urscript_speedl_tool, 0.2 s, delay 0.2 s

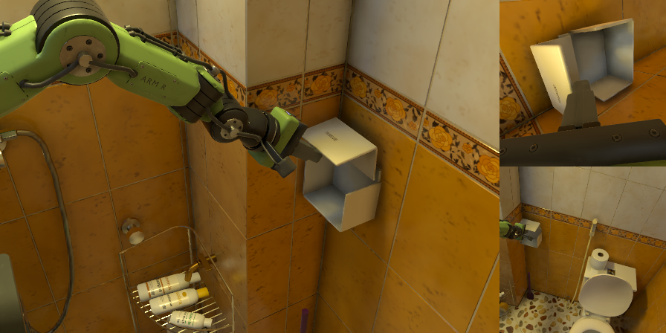R 116 517 756, 71 59 39, -51 81 -28, 0. Camera 1404, 0 59 81, 100 0 0

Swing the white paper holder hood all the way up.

speedl(in_tool([0.000, 0.000, 0.000, 0.00, 0.00, 0.00]), a=5)
rq_move(255)
